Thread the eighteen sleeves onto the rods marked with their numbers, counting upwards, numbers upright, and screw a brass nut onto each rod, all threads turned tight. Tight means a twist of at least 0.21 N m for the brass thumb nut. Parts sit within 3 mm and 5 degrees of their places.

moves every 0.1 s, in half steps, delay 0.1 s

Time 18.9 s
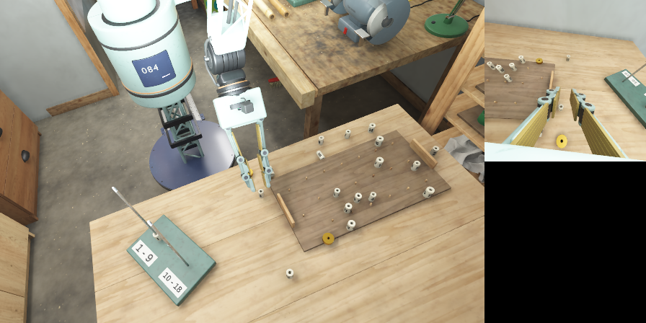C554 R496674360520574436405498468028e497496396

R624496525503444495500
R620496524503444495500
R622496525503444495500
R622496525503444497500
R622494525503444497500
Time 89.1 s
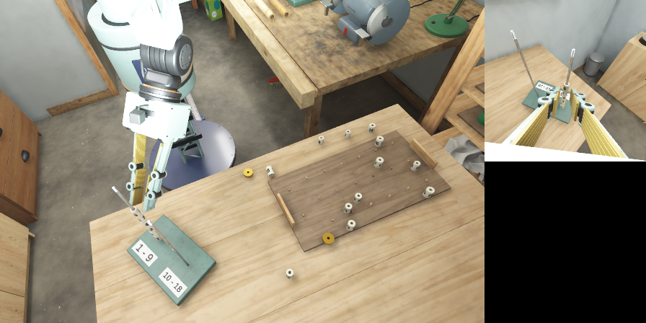C554 R425650339468571437411500545027e456472384

R576506543502488500500
R594510529502482500500
R600512520502480500500
R602512522502478500500
R602512528502474499500
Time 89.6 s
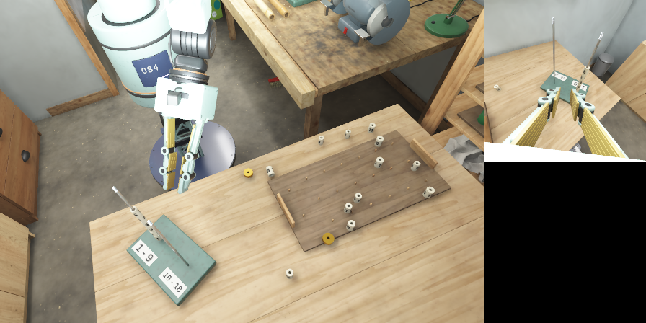C554 R446652349476571434406499533027e475475394

R601512534501472496500
R600514536503470497500
R600514536502466499500
R598514536502464499500
R597514540503464497500
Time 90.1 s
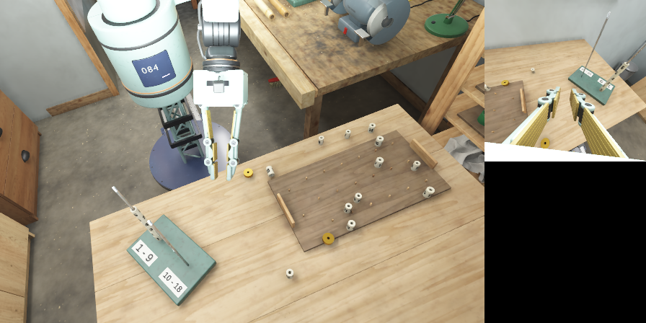C554 R476656359495571430400498506027e494479408

R597514542503464497500
R595514543503462497500
R595514543503460497500
R590512544503460497500
R587512547503460497500
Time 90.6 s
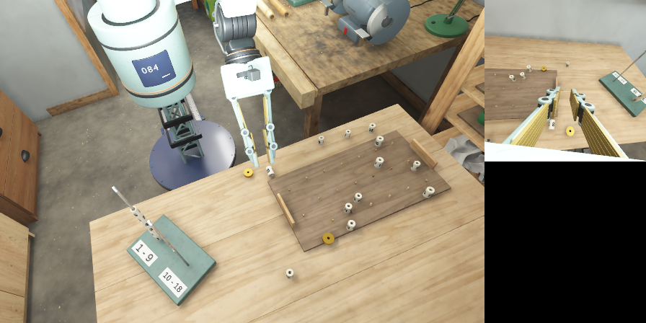C554 R502659371517572433404498473027e504482416

R585514549505460497500
R585514551505460497500
R584514553503460497500
R584514555503460497500
R584514555504460499500
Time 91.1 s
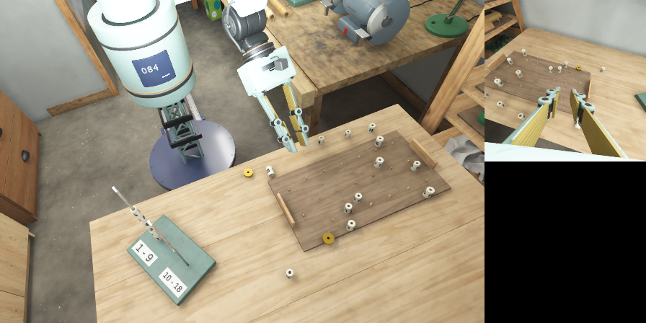C554 R525663385538573443418498443027e510485422

R585514557504460499500
R587514560504462499500
R587516560505464497500
R587518560505466497500
R583524559504470499500
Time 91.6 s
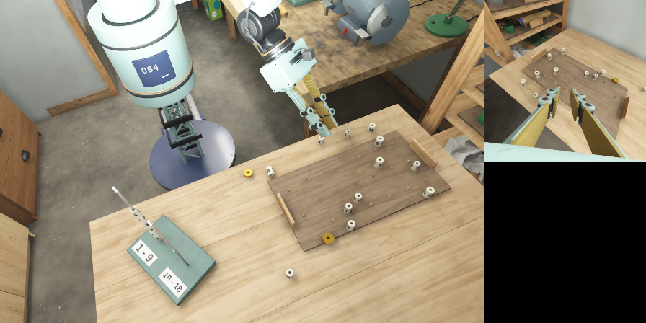C554 R548667401553574459440498420027e517488429

R576532551502474499500
R565540540502478499500
R543540525
R524534512
R509522504
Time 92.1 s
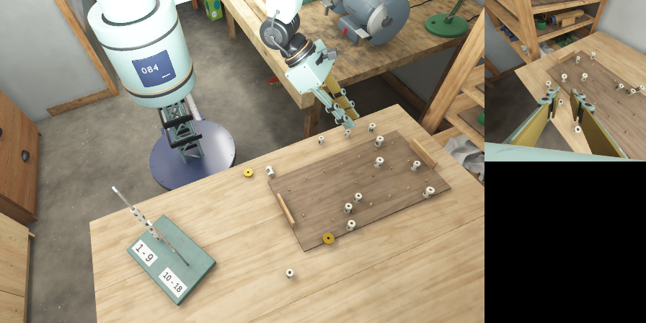C554 R564677412559575469454499411027e525497434

R502510500502498499500
R498502500
hold
hold
hold
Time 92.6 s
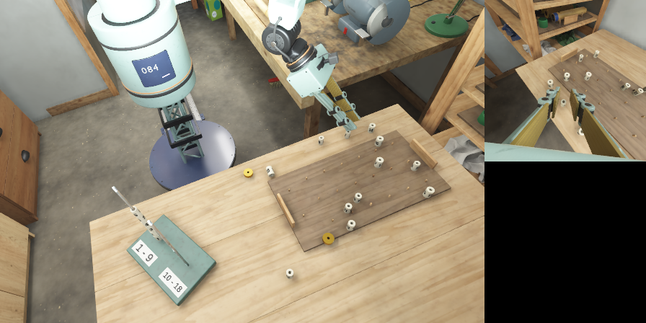C554 R565679412559575470455500411027e525498432

hold
R500508500
R500518500
R502532500
R500542500
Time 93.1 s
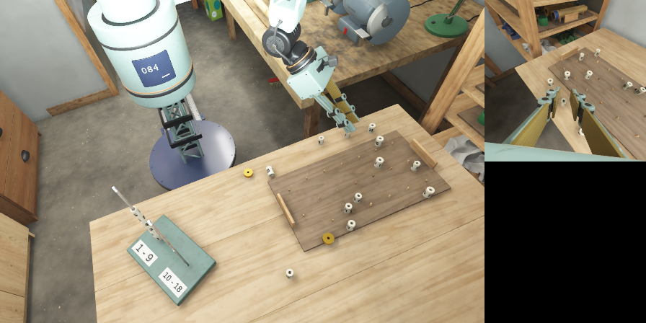C554 R565683412559575470455500411027e527502431

R500542500
R500534500
R500520500
R500508500
hold
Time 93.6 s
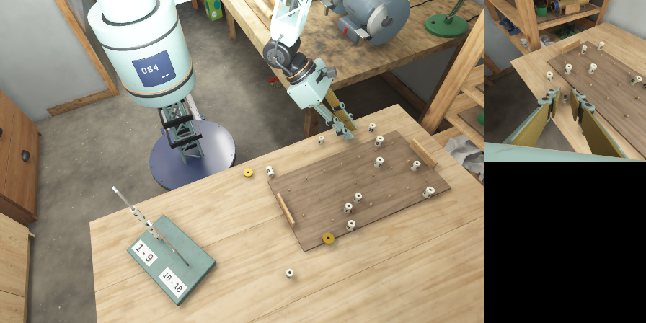C554 R565690412560574470455500411027e530510430

hold
hold
R500500500500500500472
hold
hold
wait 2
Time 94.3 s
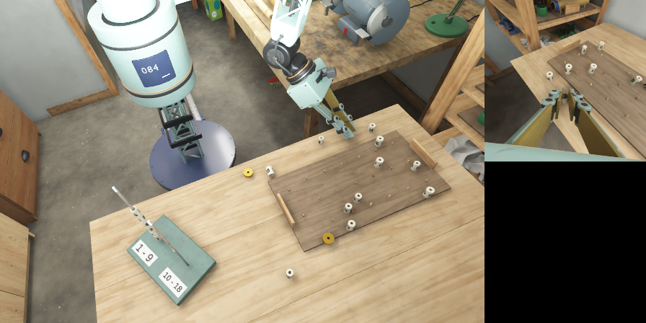C554 R565690412560575470455500411015e530510430

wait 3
R500492500
R500478500
R498456500
R495434497500502500500
R480422487500506500500
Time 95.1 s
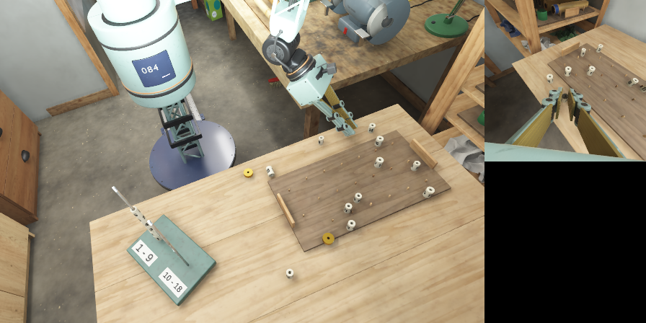C554 R565685412560574470455500411015e528505431

R465422475500512500500
R446434460500518500500
R430446450500522500500
R420456446500524502500
R419458444498526501500
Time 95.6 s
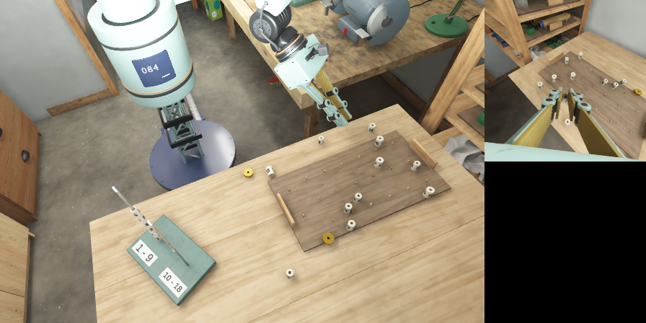C554 R551665403555574462443501418015e513483428

R421460442498528501500
R422458440498532501500
R420458440498534501500
R420458440497534503500
R420460440497536503500
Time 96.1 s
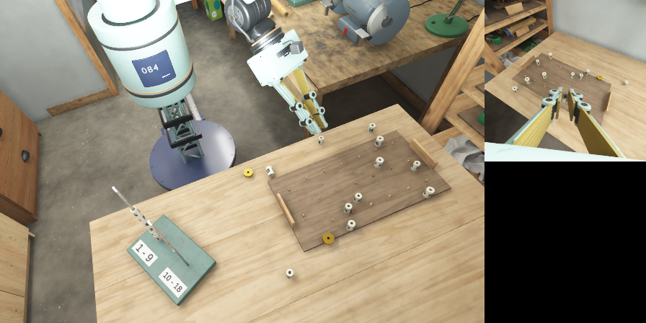C554 R532655389546574451426502433015e502474424

R419460442499536504500
R419458444497538503500
R416458445497538503500
R416460445497538503500
R414460447497536503500
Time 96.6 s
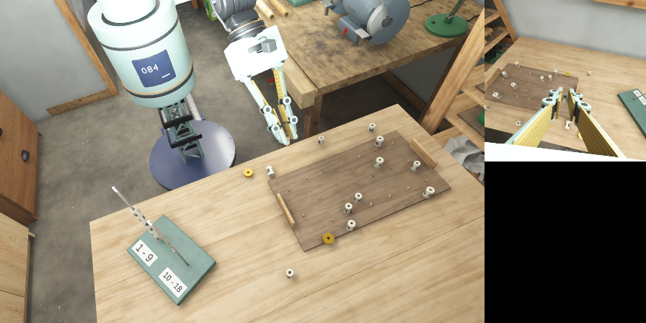C554 R508642372526575439408501462015e486460422

R413462451499536504500
R413460453499536504500
R410460454497536503500
R410460456498536501500
R409460458497534503500
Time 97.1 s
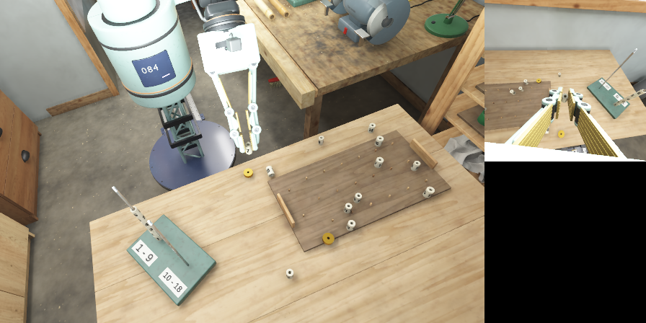C554 R484631359507575434400501491015e470449422

R407462459499534504500
R409462460499532504500
R409462460499530504500
R407460459497530503500
R407462459497530503500
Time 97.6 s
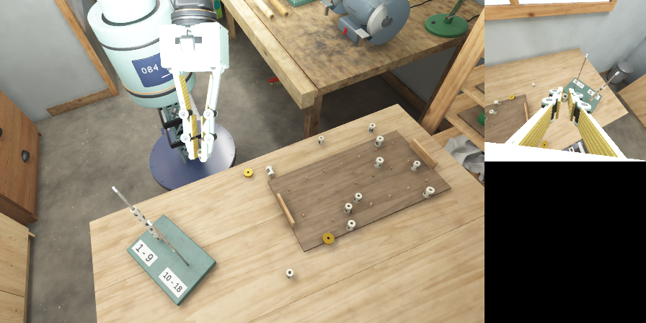C554 R462622349490575435401501516015e456442422

R407464457497526503500
R407464457499524504500
R407466457500522502500
R409470458498520501500
R417478460497516503500
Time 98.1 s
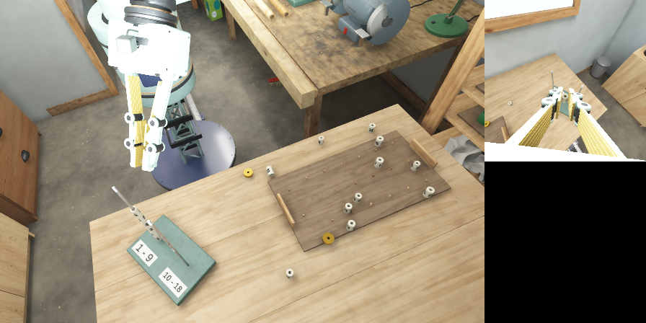C554 R435611337475576439408501539015e436435421

R430488465497510503500
R453504474497506503500
R473516483
R489516493
R497508497
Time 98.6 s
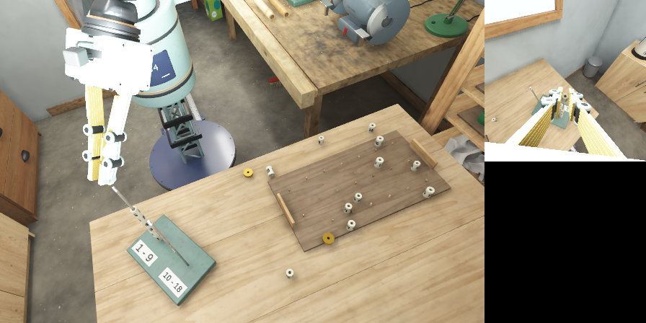C554 R422610331471575441411501545015e430435417

R500502500
hold
hold
hold
hold
hold
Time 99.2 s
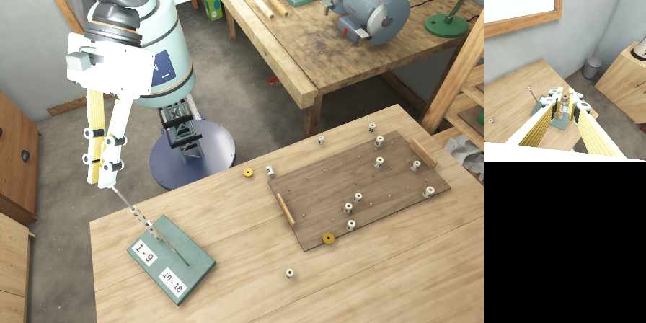C554 R421611330470574440411500545015e431436416

hold
R500504500
R500508500
R500510500
R500510502
R500512502
R500512500
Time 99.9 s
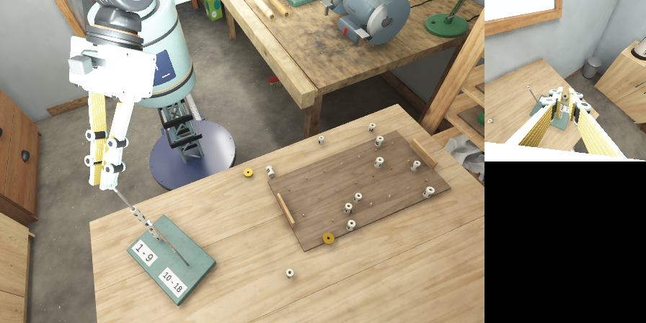C554 R421613330470574440411500545015e432438414

R500512500
R500510500
R500508500
hold
hold
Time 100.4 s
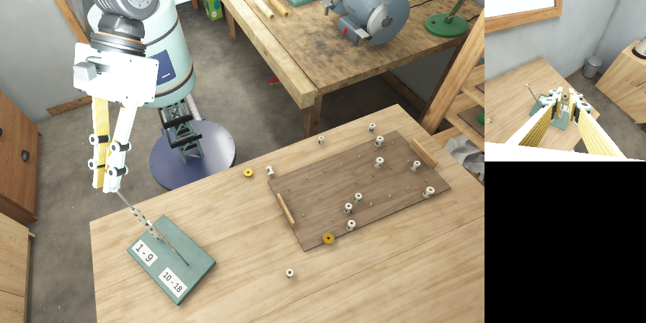C554 R421616331470574440411500545015e433440411

hold
R500506500
R500516500
R500532498
R500548500
